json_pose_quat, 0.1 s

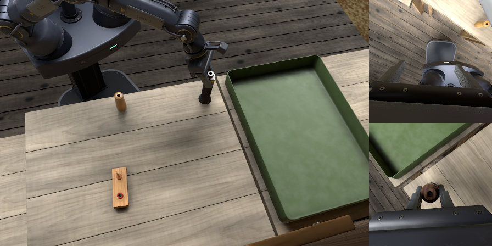R 602 186 124, 35 23 -91, 56 -83 0, 34. L 325 193 356, 0 0 -100, 0 -100 0, 110. Base. Camera 968 -290 904, -33 34 -88, 64 77 6
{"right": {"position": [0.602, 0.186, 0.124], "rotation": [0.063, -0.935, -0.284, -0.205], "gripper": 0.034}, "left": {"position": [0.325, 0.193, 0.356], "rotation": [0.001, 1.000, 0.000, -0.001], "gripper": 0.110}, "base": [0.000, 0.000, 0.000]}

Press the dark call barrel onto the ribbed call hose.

{"right": {"position": [0.602, 0.187, 0.126], "rotation": [0.063, -0.934, -0.284, -0.205], "gripper": 0.000}, "left": {"rotation": [0.000, 1.000, 0.000, -0.001]}}
